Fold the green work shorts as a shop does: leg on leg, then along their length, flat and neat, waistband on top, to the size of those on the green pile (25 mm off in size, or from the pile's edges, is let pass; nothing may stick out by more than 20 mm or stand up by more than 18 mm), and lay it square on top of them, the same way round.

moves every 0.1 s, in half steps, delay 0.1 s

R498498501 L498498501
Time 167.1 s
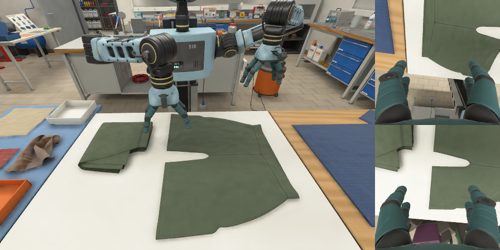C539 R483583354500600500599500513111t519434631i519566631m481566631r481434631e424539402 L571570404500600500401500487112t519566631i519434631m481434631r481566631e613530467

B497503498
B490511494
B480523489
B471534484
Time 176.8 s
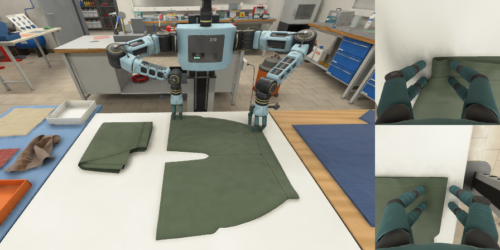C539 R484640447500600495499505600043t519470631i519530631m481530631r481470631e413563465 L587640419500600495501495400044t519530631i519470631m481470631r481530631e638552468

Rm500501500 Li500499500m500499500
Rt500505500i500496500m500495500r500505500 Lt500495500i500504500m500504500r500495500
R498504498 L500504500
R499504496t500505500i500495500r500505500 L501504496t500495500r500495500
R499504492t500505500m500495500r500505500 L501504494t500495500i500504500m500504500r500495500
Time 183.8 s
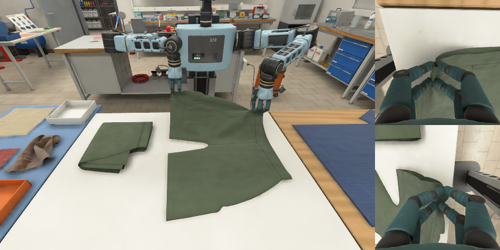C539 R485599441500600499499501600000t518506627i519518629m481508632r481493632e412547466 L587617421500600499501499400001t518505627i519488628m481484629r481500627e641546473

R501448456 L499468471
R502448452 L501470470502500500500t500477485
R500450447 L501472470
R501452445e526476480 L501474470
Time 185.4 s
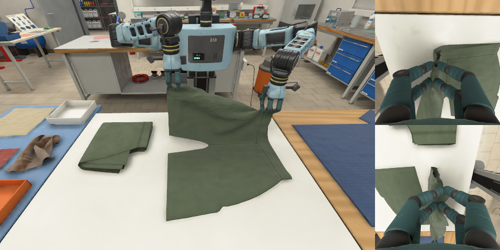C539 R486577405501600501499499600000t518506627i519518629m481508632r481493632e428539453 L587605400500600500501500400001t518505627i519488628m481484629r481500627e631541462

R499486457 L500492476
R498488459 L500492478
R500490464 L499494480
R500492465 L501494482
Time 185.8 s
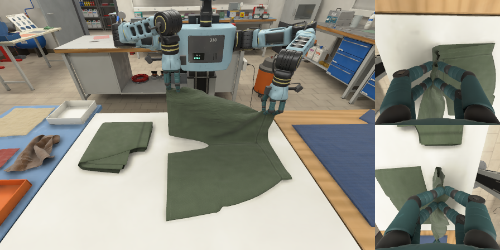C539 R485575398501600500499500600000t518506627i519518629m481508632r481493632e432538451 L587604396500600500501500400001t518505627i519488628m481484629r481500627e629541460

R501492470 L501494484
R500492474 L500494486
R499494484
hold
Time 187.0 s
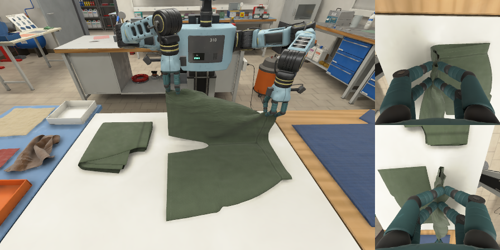C539 R486574393501600500499500600000t518506627i519518629m481508632r481493632e436538449 L587603393500600500501500400001t518505627i519488628m481484629r481500627e627541458

hold
hold
hold
hold
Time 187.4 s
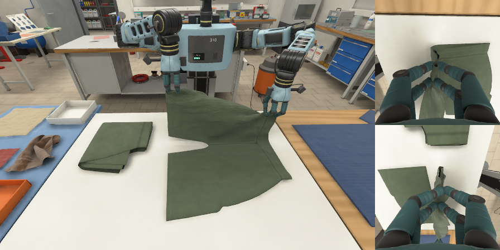C539 R486574393501600500499500600000t518506627i519518629m481508632r481493632e436538449 L587603393500600500501500400001t518505627i519488628m481484629r481500627e627541458

hold
hold
hold
hold
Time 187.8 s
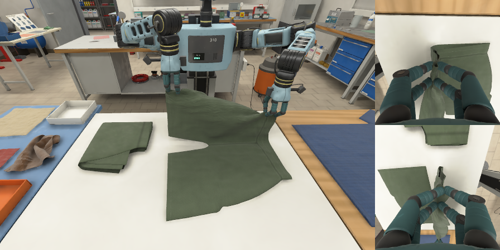C539 R486574393501600500499500600000t518506627i519518629m481508632r481493632e436538449 L587603393500600500501500400001t518505627i519488628m481484629r481500627e627541458

hold
hold
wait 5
R497498506 L497498504 B501500501
R494498509 L497498506 B503500502
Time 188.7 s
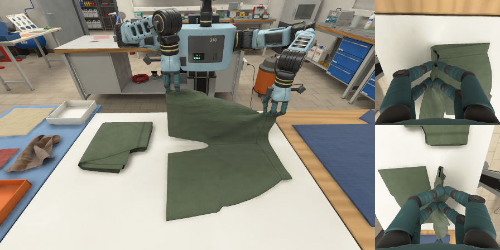C539 R486574393501600500499500600000t518506627i519518629m481508632r481493632e436538449 L587603393500600500501500400001t518505627i519488628m481484629r481500627e627541458

R494498513 L494498509500502500500 B504500503
R491500517500502500500 L492500511 B505500504
R488500522e484494510 L489498514500504500500 B507500505
R485498528500504500500 L487498518 B508499506
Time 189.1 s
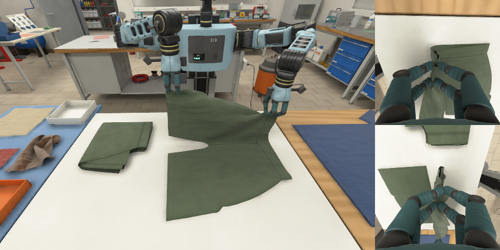C539 R486574393501600500498500600000t518506627i519518629m481508632r481493632e434538447 L587603393500600500501500400001t518505627i519488628m481484629r481500627e628541458

R485498530 L485498518500504500500 B509499507
R482498533500504500500 L482498519500504500500 B510499508
R481498539502504500500 L480498523500504500500 B512500509
R478498543502506500500 L479500525500506500500 B513500509
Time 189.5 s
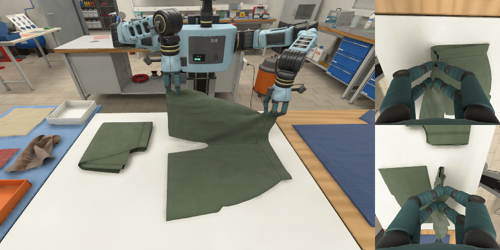C539 R486574392501600499498501600000t518506627i519518629m481508632r481493632e432538443 L587603393500600500502500400001t518505627i519488628m481484629r481500627e630540456

R477498544502506500500 L478500526500506500500 B514500510
R476498548500506500500 L476498528500506500500 B515499511
R475498552500506500500 L475498531500506500500 B515499512
R472498553500506500500 L472498533500506500500 B516499512
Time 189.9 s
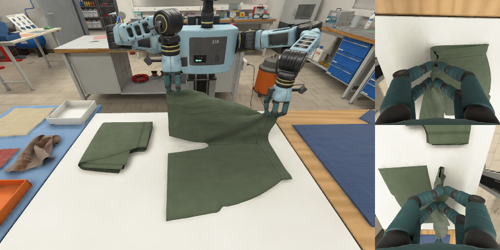C539 R487574392501600500498500600000t518506627i519518629m481508632r481493632e428539438 L588603392500600500502500400001t518505627i519488628m481484629r481500627e633540454

R471498555502506500500 L472498533500506500500 B516500512
R472498557502506500500 L474498533500506500500 B517500512
R471500557502506500500 L473500533500506500500 B517499513
R470500558500506500500e462502534 L473500534500508500500 B518499513
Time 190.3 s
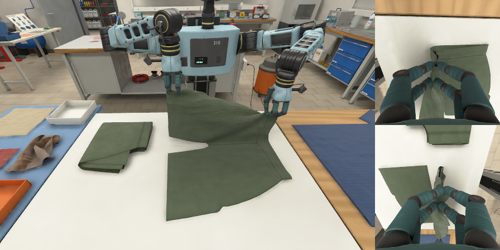C539 R487574392501600500498500600000t518506627i519518629m481508632r481493632e425540432 L588603393500600500502500400001t518505627i519488628m481484629r481500627e636540452

R468500558500506500500 L470500535500508500500 B518499513
R469498558502508501500 L469498535500508500500 B518500513
R471498558502508501500 L472498533 B517500513
R472498558502508501500 L471498533502506501500 B517500513
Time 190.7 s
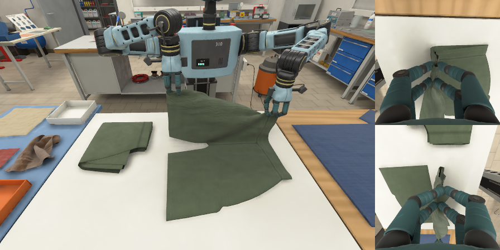C539 R487574391501600499498501600000t518506627i519518629m481508632r481493632e422541426 L588603392501600499502499400001t518505627i519488628m481484629r481500627e639539450

R472498558 L473498533502506501500 B517499513
R472498556500506500500 L471498533500508500500e497490501 B516499512
R472498552502506501500 L473500531500508500500 B515499511
R474498550502506501500 L473500531 B515499511
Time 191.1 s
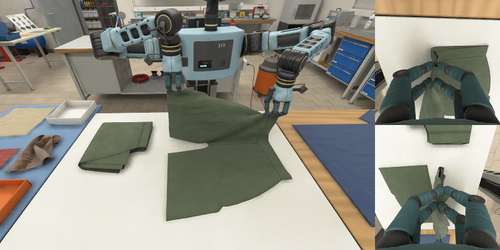C539 R487574392501600500498500600000t518506627i519518629m481508632r481493632e420542422 L588603392500600500502500400001t518505627i519488628m481484629r481500627e641538447

R477498549502506501500 L477498530500506500500 B514499511
R478500545 L478500526 B513500510
R478500543500504500500 L480498525500506500500 B512500509
R481498540499504502500 L482498525 B512500508
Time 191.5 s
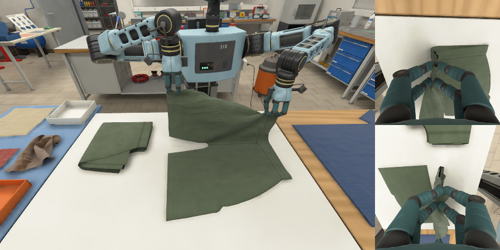C539 R487574392501600500498500600000t518506627i519518629m481508632r481493632e419544417 L588603393501600500502500400001t518505627i519488628m481484629r481500627e643537445

R482498536 L483498521502504501500 B510499508
R484498530502504501500 L484500519502504501500 B509499507
R486498529502504501500 L487500516 B507500505
R488498525 L490498515 B506500504
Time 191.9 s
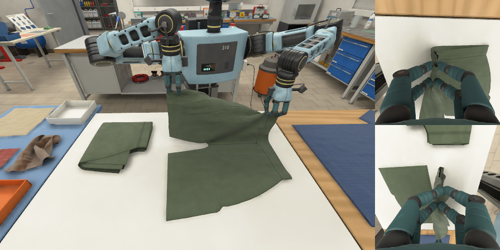C539 R487574392500600500498500600000t518506627i519518629m481508632r481493632e418545415 L588603393500600500502500400001t518505627i519488628m481484629r481500627e644537444

R492498520500502500500 L493498512499502502500 B504500503
R494498515 L495498511 B503500503
B502500502
L498500506
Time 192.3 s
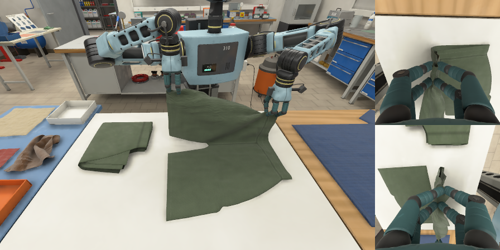C539 R486574393500600500498500600000t518506627i519518629m481508632r481493632e418546414 L588603393500600500502500400001t518505627i519488628m481484629r481500627e645537444

hold
hold
R500498504
hold
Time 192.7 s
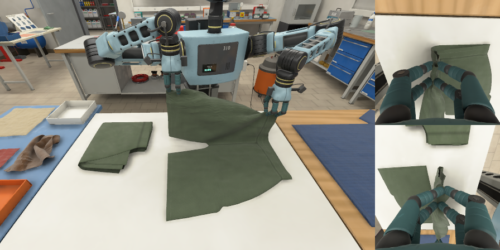C539 R486574393500600500498500600000t518506627i519518629m481508632r481493632e418546414 L587603394500600500502500400001t518505627i519488628m481484629r481500627e645537443

hold
hold
hold
hold
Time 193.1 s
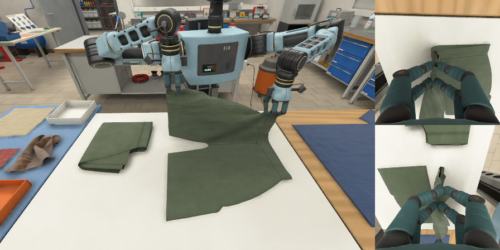C539 R486574393500600500498500600000t518506627i519518629m481508632r481493632e418546414 L587603394500600500502500400001t518505627i519488628m481484629r481500627e645537443

hold
hold
R502500496 L501500498
R502504490 L502500494
R501506481 L501502492
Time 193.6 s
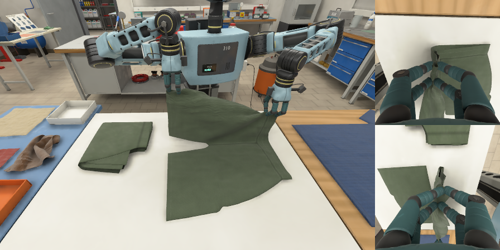C539 R486574393500600500498500600000t518506627i519518629m481508632r481493632e418546414 L587603393500600500502500400001t518505627i519488628m481484629r481500627e645537443

R501508477499500502500 L503502488498500499500
R502508475 L502502486
R503508473 L502502484
R501510470 L502504484
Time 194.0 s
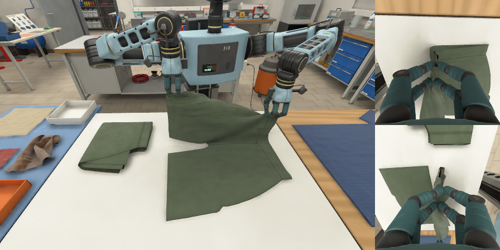C539 R487575389500600500498500600000t518506627i519518629m481508632r481493632e419546412 L588604391500600500502500400001t518505627i519488628m481484629r481500627e644537442

R503510467 L503504482
R502512464 L504506480
R503514462 L502506479
R502518460500498500500 L503508477500498500500
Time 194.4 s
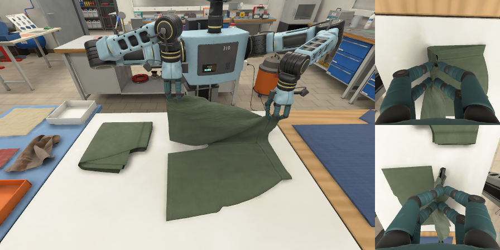C539 R487577383500600500498500600000t518506627i519518629m481508632r481493632e420546410 L588605388500600500502500400001t518505627i519488628m481484629r481500627e643538440

R502518458 L503508477
R503522456 L502510475
R503524456 L502512475502498501500
R504526454 L503514473
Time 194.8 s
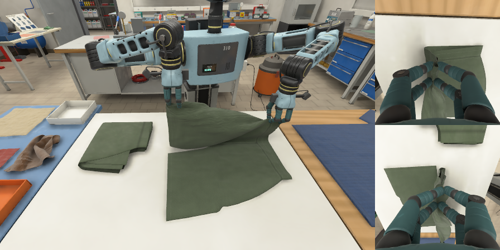C539 R487581376500600501497499600000t518506627i519518629m481508632r481493632e422547408 L588606384500600500503500400001t518505627i519488628m481484629r481500627e641539438

R503530451498498499500 L503516473503498499500
R504532450 L503516471503498499500
R503534447 L501518470504498500500
R503536445498498499500e519500480 L502520468
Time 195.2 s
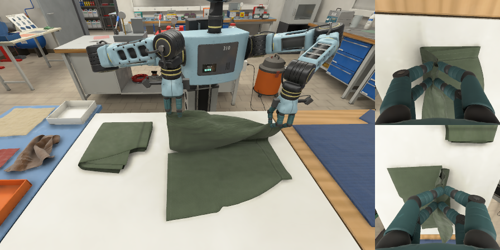C539 R488585368500600501496499600000t518506627i519518629m481508632r481493632e424549405 L589609379500600502504502400001t518505627i519488628m481484629r481500627e639540434

R505540441 L503522467504498500500
R504542439499498502500 L503522467504498500500
R505544437500498500500 L503524467504498500500m500540472
R505548435500498500500 L504524465504498500500
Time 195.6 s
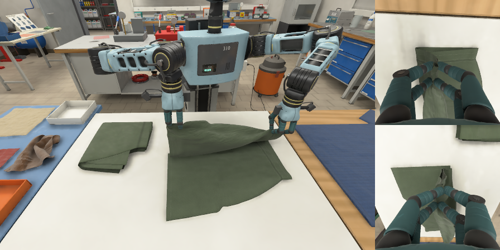C539 R489592359500600501495499600000t518506627i519518629m481508632r481493632e427549402 L589612374500600505505505400001t518505627i519488628m481484629r481500627e635543430

R506550433500498500500 L504526465504498500500
R506554433500498500500 L504526465504498500500
R505556435 L506530466504498500500
R505558437500498500500 L503530467504500500500
